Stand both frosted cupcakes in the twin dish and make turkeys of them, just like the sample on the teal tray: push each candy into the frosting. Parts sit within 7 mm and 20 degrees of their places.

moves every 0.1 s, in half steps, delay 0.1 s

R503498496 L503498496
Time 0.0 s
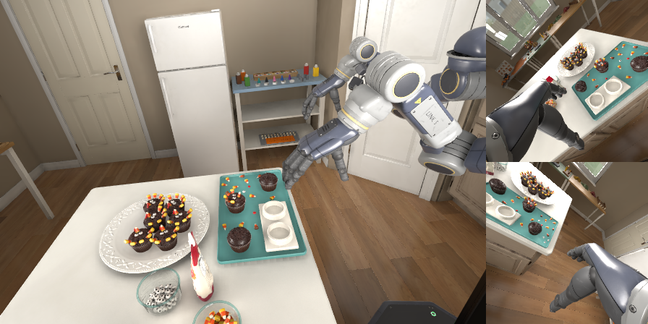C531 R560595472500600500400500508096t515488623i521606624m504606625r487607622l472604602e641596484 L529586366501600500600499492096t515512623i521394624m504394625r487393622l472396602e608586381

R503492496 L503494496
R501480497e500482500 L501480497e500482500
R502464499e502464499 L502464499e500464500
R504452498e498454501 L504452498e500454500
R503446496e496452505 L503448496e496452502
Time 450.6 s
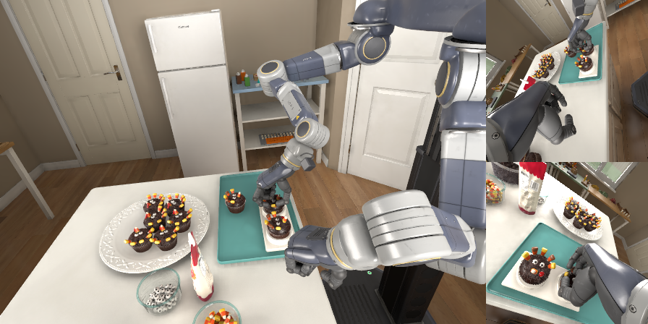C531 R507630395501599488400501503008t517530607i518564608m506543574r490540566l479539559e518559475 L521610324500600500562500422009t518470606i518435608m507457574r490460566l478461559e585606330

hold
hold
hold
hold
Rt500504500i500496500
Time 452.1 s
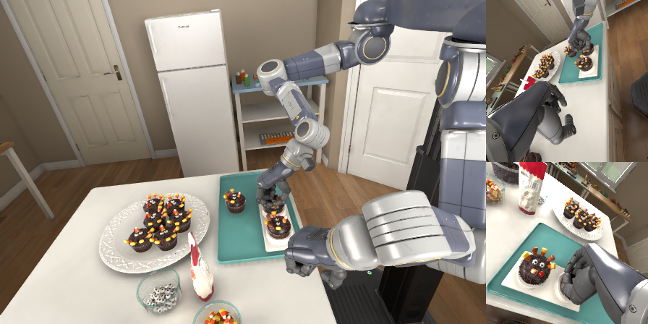C531 R507630395501599488400501503000t517538607i519552608m506543574r490540566l479539559e518558475 L521610324500600500562500422009t518470606i518435608m507457574r490460566l478461559e585606330

R499488498t500505500
R499486498t501502498i501497498m500500499r500500499
R497486499m500500497r500500497l500500498
hold
Rt500502499m500500497r500500497l500500497
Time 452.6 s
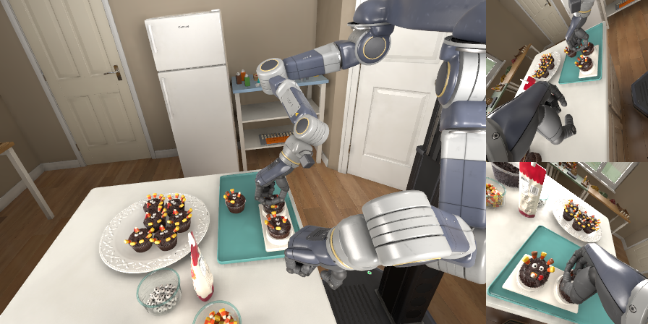C531 R506627394501599488400501503000t518540606i520551608m506543572r490540564l478539558e518557474 L521610324500600500562500422009t518470606i518435608m507457574r490460566l478461559e585606330

Rm500500497r500501498
Rr500501498l500501498
R503498501
Rm500500499r500500499
hold
hold
hold
Rt500502499
hold
Ri500498499
hold
Rt500501499
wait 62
Rt500502499
hold
hold
hold
hold
hold
hold
hold
hold
hold
hold
hold
hold
R501490502502494499500
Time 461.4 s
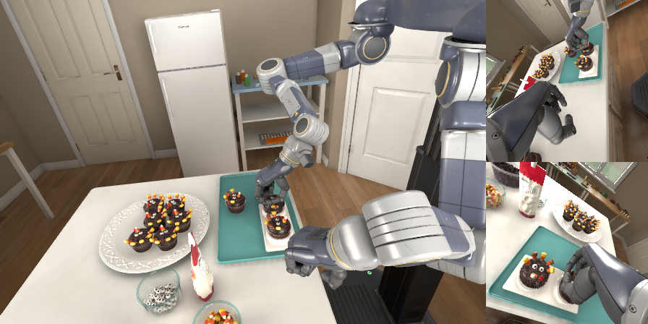C531 R506627394501599488400501503000t517539606i519551608m506543568r490541561l478540555e518557474 L521610324500600500562500422009t518470606i518435608m507457574r490460566l478461559e585606330

R501480502504486498500t500500499i500500499m500500501
R501480502507472496500t500497500i499506500m500500502r500500502l501499502e495468512
R500488500512454494500t501494500i499510500m500500505r499501503l501498503e495462516
R501492497519440493500t500494501m500500505r499501503l500499504e495458516
R501492497522432495500i499506501m500500502r500500502l500500502e496458509
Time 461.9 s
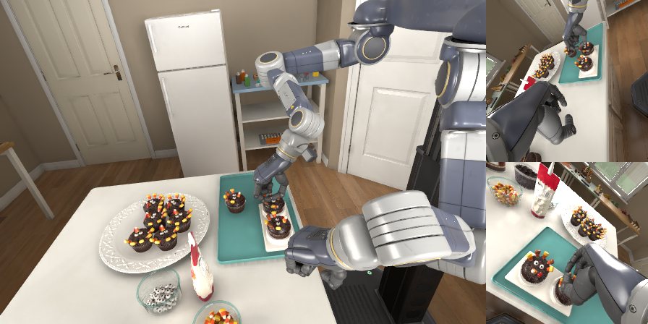C531 R506624394507600497403506476000t518536606i519558607m506543572r490541563l479539558e517549478 L521610324500600500562500422009t518470606i518435608m507457574r490460566l478461559e585606330

R503494496521428498500m500500502l500500501e497462504
R504496498522426500500r500499501
R506496499522426504500r500499501
R506498499523426509500e496470488
R506500499522428511500
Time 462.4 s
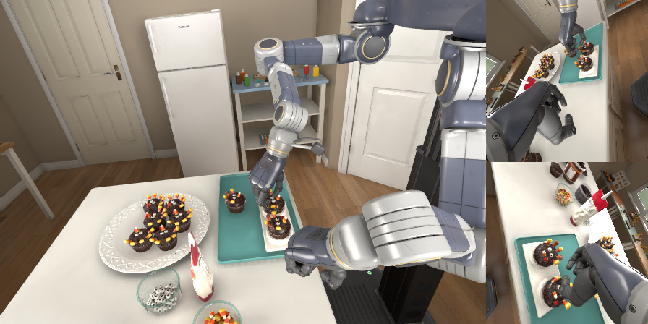C531 R506623394500598522439517423005t517533607i518562608m506543575r490540565l479539559e516540477 L521610324500600500562500422009t518470606i518435608m507457574r490460566l478461559e585605330

R508500498518428513500e500476487
R507502501516428517500e501478488
R508502503514428518500
R509502504512430519500
R508504507509430522500e501488506
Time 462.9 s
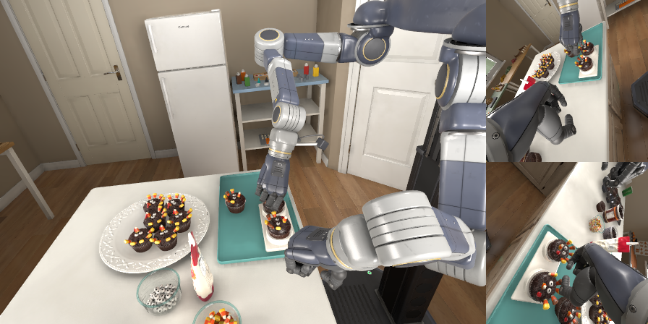C531 R506623393468591527496527404005t517532607i518562608m506543575r490540566l479539559e516534475 L521610324500600500562500422009t518470606i518435608m507457574r490460566l478461559e585606330

R506508508505434522500e502484508
R505508506501442520500e502488512
R504510507501454515500e502496508
R501512506501468511500
R501516506498482505500
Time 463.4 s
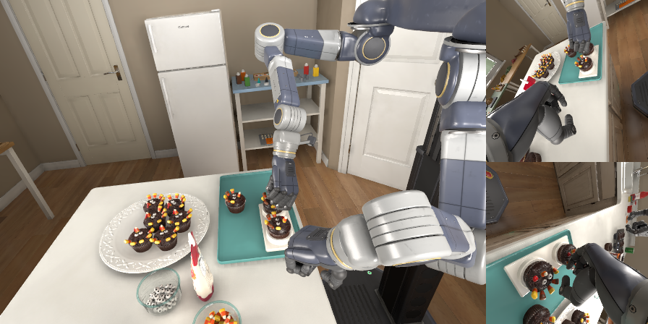C531 R506625394443582506540534415005t517532607i518562608m506543575r490540566l479539559e516532477 L521610324500600500562500422009t518470606i518435608m507457574r490460566l478461559e585606330

R499518507
R500512504500500500500
R502504504
hold
hold
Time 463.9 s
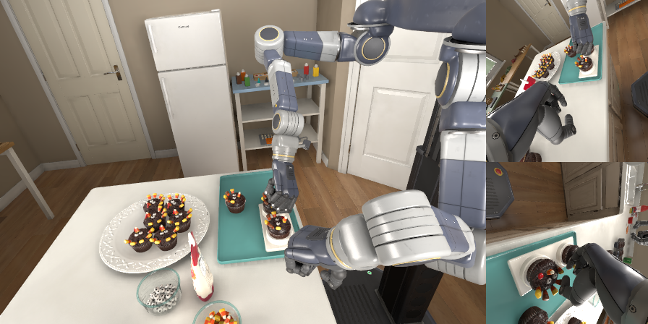C531 R506628394442581503543534417005t517532607i518562608m506543575r490540566l479539559e516534478 L521610324500600500562500422009t518470606i518435608m507457574r490460566l478461559e585606330

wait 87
R502504504498502501500
R502508504497502504500
R502510504
R500510504
R500508504
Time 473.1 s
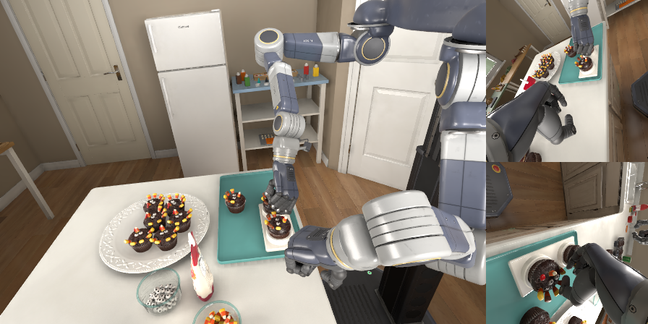C531 R506630394441581503542534416005t517532607i518562608m506543575r490540566l479539559e516537478 L521610324500600500562500422009t518470606i518435608m507457574r490460566l478461559e585606330

R500508504
R502506504
R502504504i500499500
hold
hold
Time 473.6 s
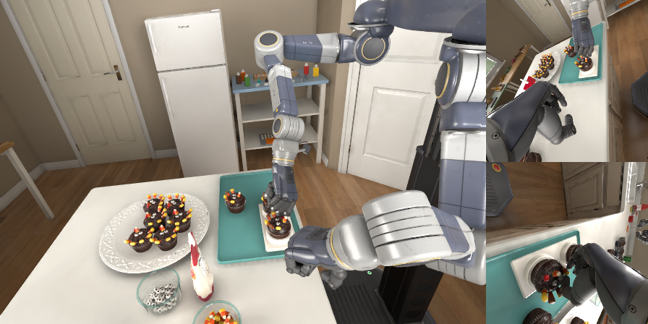C531 R505632395441581503542534416005t517532607i518561608m506543575r490540566l479539559e516538479 L521610324500600500562500422009t518470606i518435608m507457574r490460566l478461559e585606330

hold
hold
hold
hold
hold
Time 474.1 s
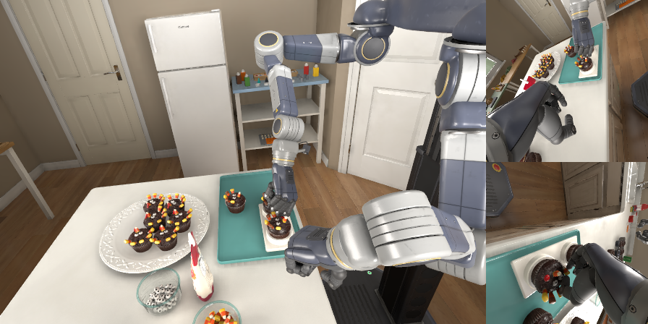C531 R505632395441581503542534416005t517532607i518561608m506543575r490540566l479539559e516538479 L521610324500600500562500422009t518470606i518435608m507457574r490460566l478461559e585606330

Rt501505500i501494500
hold
R503500501t500504500
Rt499500500i500497500
Rt500499498i500497498m500500499
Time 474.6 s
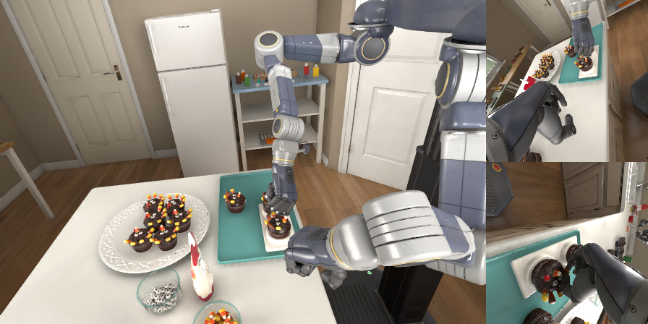C531 R505632395441581503542534416000t518536607i519556609m506543575r490540566l479539559e516538479 L521610324500600500562500422009t518470606i518435608m507457574r490460566l478461559e585606330

Rm500500497r500500498l500501498
Rt501502498i501497498r500500497l501500498
Rm500500497l501500497
Rm500500497r500500497l501501498
Rr500501498l500501498
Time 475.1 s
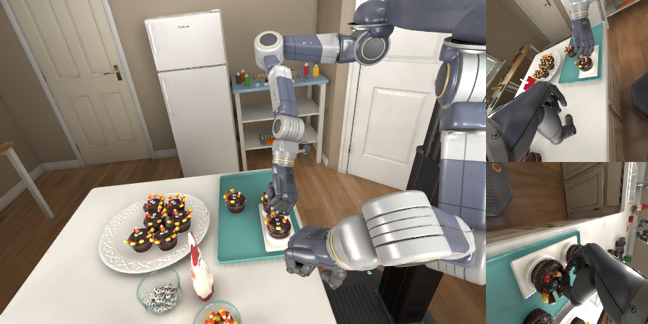C531 R505632395441581503542534416000t518535606i519554608m507543571r490540563l479539557e516538479 L521610324500600500562500422009t518470606i518435608m507457574r490460566l478461559e585606330

Rm500501498
Rr500501499
R503494501
R503490501
R504488500
